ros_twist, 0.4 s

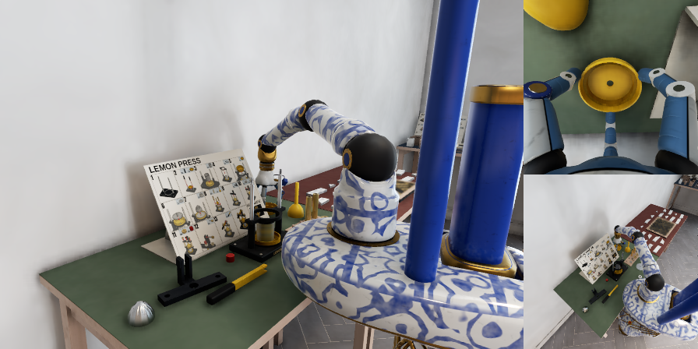R 489 -459 29, 0 -1 -100, 74 67 0, 89, tips 0 -54 147, 45 25 146, -45 26 147. Base. Camera -20 778 493, 38 -89 -24, -92 -40 2

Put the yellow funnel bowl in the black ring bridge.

twist: {linear: {x: 0.001, y: -0.001, z: 0.053}, angular: {x: 0.00, y: 0.00, z: 0.00}}
gripper: {position: 0.073}
thumb: {thumb_x: 0.000, thumb_y: 0.015, thumb_z: -0.003}
index: {index_x: -0.017, index_y: -0.007, index_z: -0.004}
middle: {middle_x: 0.016, middle_y: -0.010, middle_z: -0.004}
cmd_vel: {linear: {x: 0.000, y: 0.000}, angular: {z: 0.000}}
